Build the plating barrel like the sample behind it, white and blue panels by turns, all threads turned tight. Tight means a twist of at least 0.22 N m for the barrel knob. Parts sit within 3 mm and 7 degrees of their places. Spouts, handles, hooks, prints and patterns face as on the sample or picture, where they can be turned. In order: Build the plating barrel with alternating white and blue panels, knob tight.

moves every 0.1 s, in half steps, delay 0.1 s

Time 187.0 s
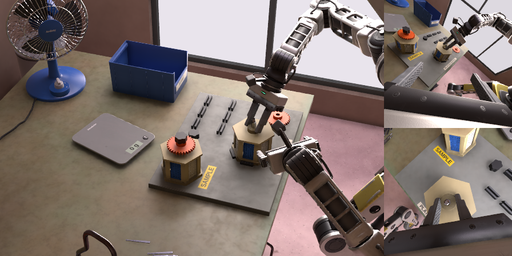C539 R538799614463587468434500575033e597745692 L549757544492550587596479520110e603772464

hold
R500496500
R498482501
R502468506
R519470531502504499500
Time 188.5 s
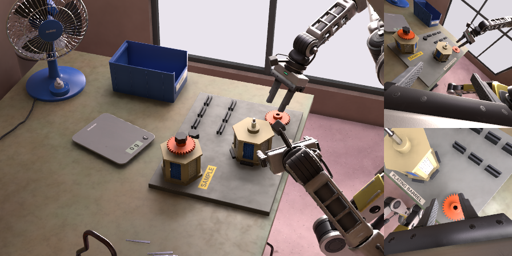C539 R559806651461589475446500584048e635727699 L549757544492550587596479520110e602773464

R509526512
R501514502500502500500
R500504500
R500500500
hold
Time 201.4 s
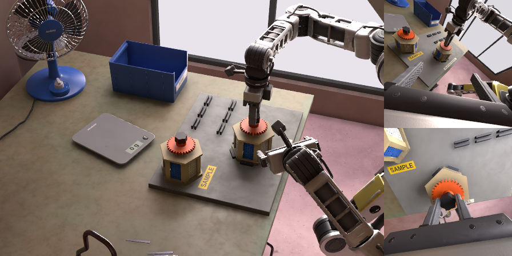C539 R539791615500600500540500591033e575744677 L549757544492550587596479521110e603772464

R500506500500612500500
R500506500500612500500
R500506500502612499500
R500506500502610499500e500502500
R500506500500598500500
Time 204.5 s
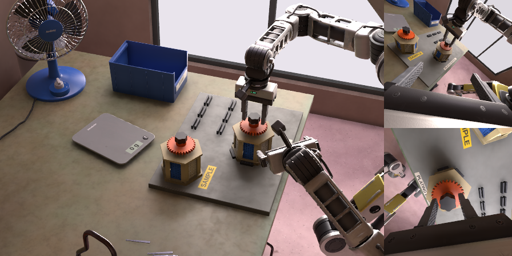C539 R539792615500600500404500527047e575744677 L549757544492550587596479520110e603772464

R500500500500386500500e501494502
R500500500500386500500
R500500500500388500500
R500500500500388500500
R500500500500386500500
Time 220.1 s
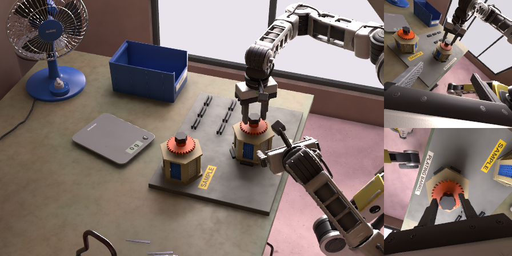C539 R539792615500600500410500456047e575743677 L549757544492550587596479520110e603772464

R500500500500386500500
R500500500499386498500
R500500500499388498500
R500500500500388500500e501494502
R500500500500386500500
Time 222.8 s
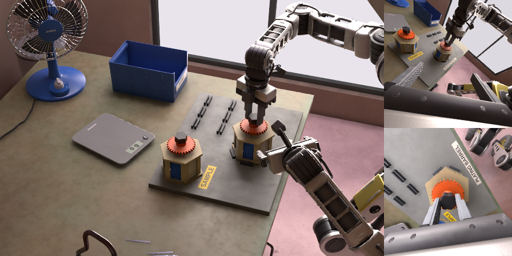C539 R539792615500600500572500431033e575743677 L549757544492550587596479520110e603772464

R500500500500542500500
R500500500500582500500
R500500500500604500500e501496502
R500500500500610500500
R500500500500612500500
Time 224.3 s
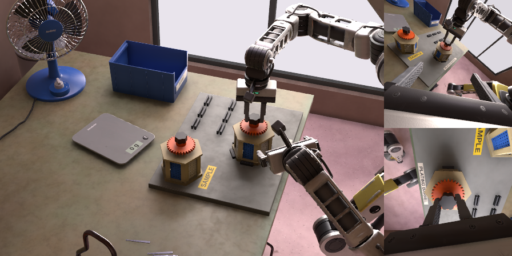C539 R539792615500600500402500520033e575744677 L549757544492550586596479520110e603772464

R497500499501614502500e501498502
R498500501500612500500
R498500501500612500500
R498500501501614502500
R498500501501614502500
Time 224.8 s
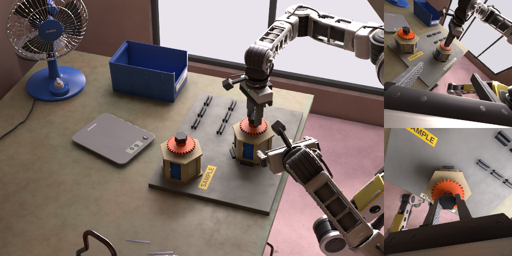C539 R539792615501600500467500594033e575744677 L549757544492550587596479520110e603772464

R498500501501614502500
R499500498500614500500e500500500
R500498500500612500500
R500498500500612500500
R500498500500614500500
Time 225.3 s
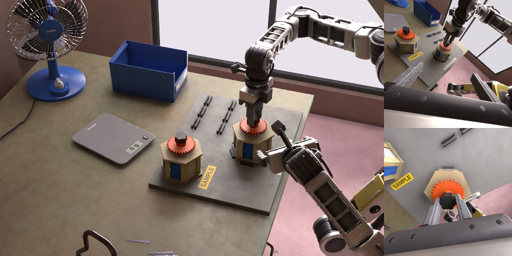C539 R539792615500600500565500576033e575745677 L549757544492550587596479520110e603772464

R500498500502612499500
R500498500502608499500e497496499
R500498500500598500500
R501498502500562500500
hold
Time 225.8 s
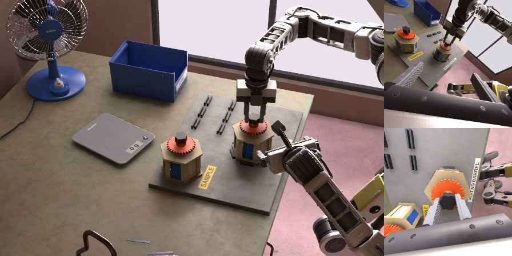C539 R539792615500600500599500487033e575745677 L549757544492550586596479521110e602773464

hold
R500498500
hold
hold
R500496500
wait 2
R500496500500500500514
hold
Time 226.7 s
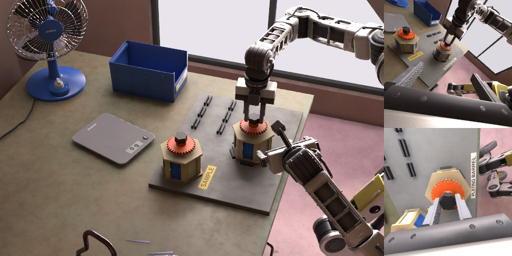C539 R539792615500600500597500478036e575745677 L549757544492550587596479520110e602772464

hold
hold
R500502500500478500500
R502500499500438500500
R502500499500408500500
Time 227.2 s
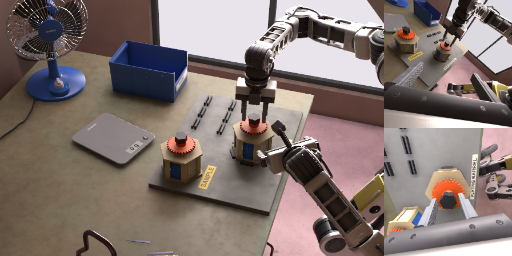C539 R538792615500600500599500489047e575745677 L549757544492550587596479520110e602772464

R500500500500394500500
R500500500500390500500
R500500500500390500500
R500500500500390500500
R500500500500388500500e501494502
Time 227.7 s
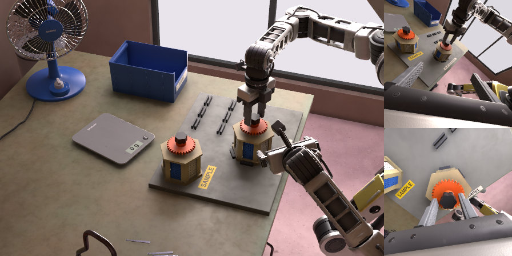C539 R539792615500600500564500577047e575745677 L549757544492550587596479520110e602772464

R500500500500388500500
R500500500500390500500
R500500500500390500500
R500500500500390500500
R500500500500390500500
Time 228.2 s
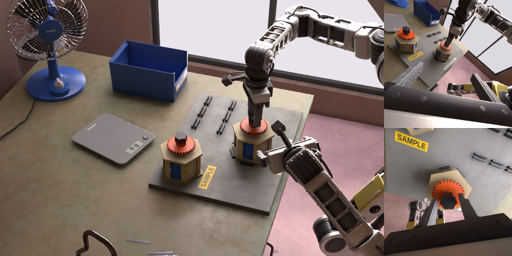C539 R539792615500600500468500595047e575744677 L549757544492550587596479520110e603772464

R500500500500388500500e501492504
R500500500500388500500
R498500501500390500500
R500500500499390498500
R500500500499390498500
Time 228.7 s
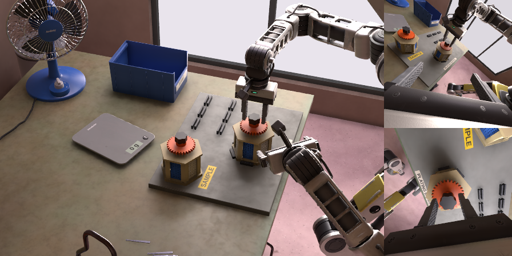C539 R539792615500600500403500522047e575743677 L549757544492550586596479521110e603772464

R500500500500390500500
R500500500500388500500
R500500500500388500500
R500500500500390500500e501492502
R500500500500390500500
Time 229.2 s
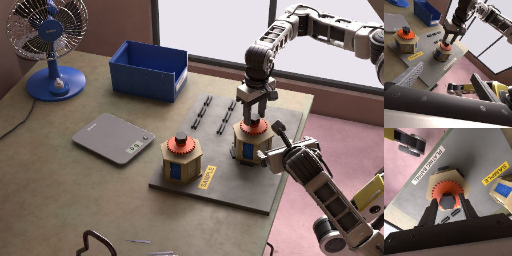C539 R539792615500600500430500428047e575744677 L549757544492550587596479520110e603772464

R500500500499390498500
R500500500499392498500
R500500500500396500500
R500500500500420500500
R500500500500460500500
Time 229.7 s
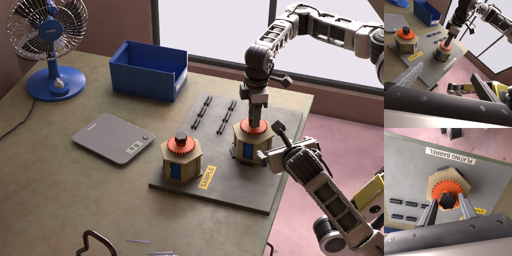C539 R539792615500600500520500402047e575743677 L549757544492550587596479520110e603772464

hold
hold
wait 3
R500502500
hold
hold
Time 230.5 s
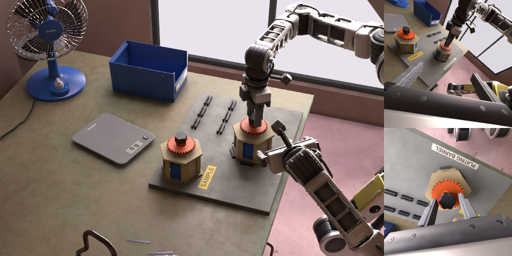C539 R539792615500600500529500404047e575743677 L549757544492550587596479521110e603772464

hold
R500500500500500500460
R500500500500500500460
R500500500500500500467
hold
R500502500
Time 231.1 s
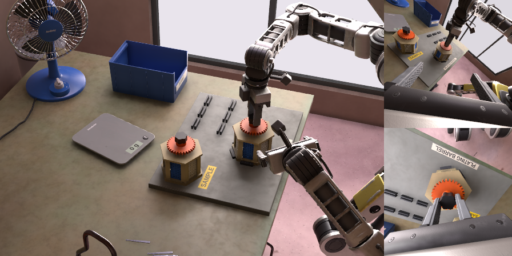C539 R539792615500600500529500404033e575743677 L549757544492550587596479520110e603772464

R500504500
R500506500500524500500
R500506500500564500500
R502506499500594500500e500498500
R502506499500608500500
R502506499500614500500
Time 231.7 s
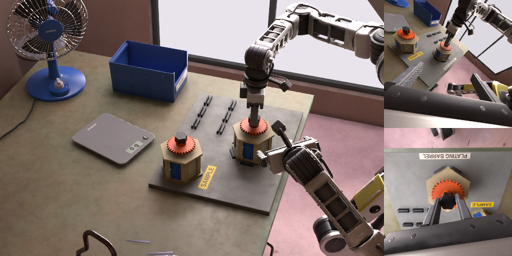C539 R539792615500600500480500402033e575743677 L549757544492550587596479520110e603772464

R501506497500614500500
R501506497500614500500
R501506497500614500500
R499506498500614500500
R499506498500614500500e500500500
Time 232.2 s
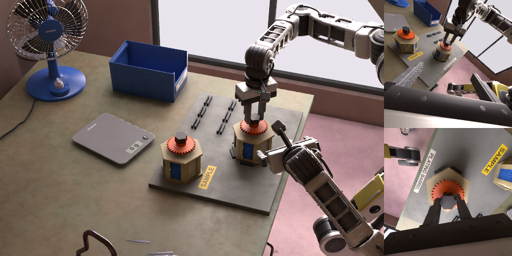C539 R539792615500600500405500468033e575744677 L549757544492550586596479520110e603772464

R499504498500614500500
R499504498500614500500
R499504498500616500500
R499504498500616500500
R499504498500614500500
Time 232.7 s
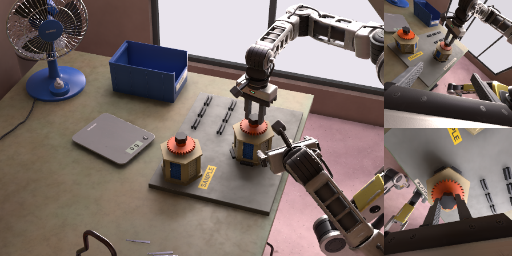C539 R539792615500600500425500566033e575744677 L550757544492550587596479520110e603772464

R499504498500614500500e500500500
R497504499500614500500
R497504499500614500500
R497504499500614500500
R497504499500614500500
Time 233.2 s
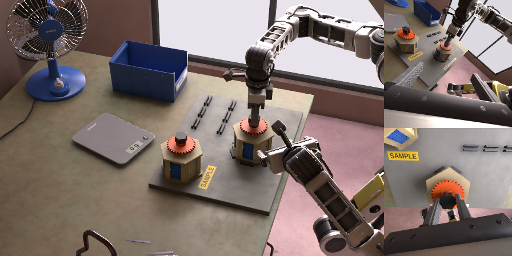C539 R539792615500600500518500598033e575745677 L550757544492550587596479520110e603772464

R498504501500608500500
R498504501500594500500e501500502
R498504501500576500500
R498504501500558500500
R498504501500538500500
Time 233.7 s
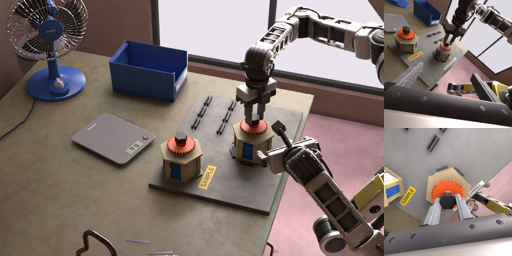C539 R539792615500600500585500553033e575745677 L549757544492550586596479521110e603772464

hold
R498504501500508500500
hold
hold
R498504501500506500540
R498504501500506500540
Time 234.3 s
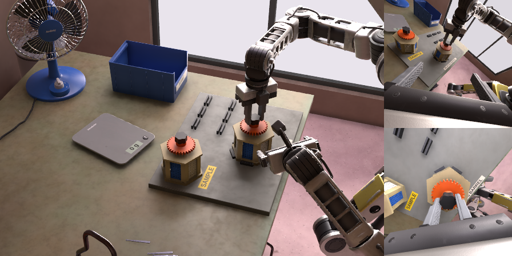C539 R539792615500600500590500544033e575746677 L549757544492550587596479520110e603772464

R500502500500502500526
hold
hold
hold
R500490500
R500472500
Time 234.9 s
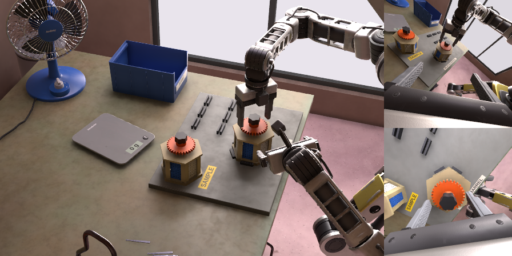C539 R539793615500600500590500543080e575746677 L549757544492550587596479520110e603772464

R503450501
R504432500
R516424502
R534424504e505464509
R547434505e515456516 Le504496499
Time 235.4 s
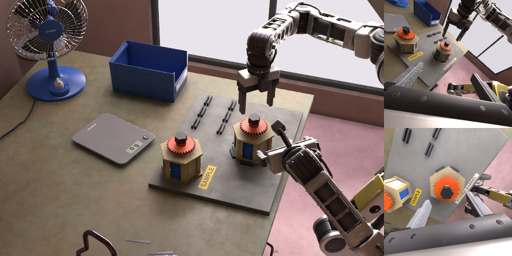C539 R540779615500600500591500543080e574741677 L549757544492550587596479520110e603772464

R554448507e520460518
R550464506e517476515
R536476505e513484510
R522486502e509484507
Re503494501
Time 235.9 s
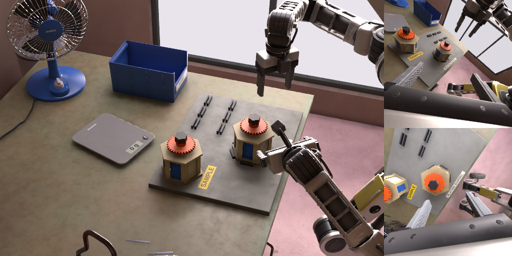C539 R552766617499600500591500543080e578732681 L549757544492550587596479520110e603772464

hold
hold
hold
R500500500
hold
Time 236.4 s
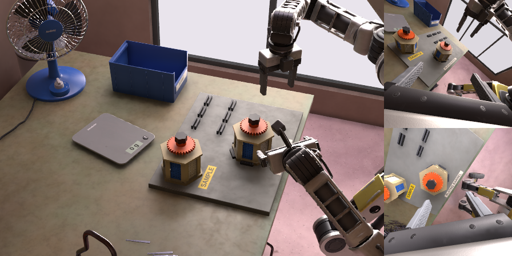C539 R554766617500600500591500542080e579732681 L549757544492550587596479520110e603772464

hold
hold
hold
hold
hold
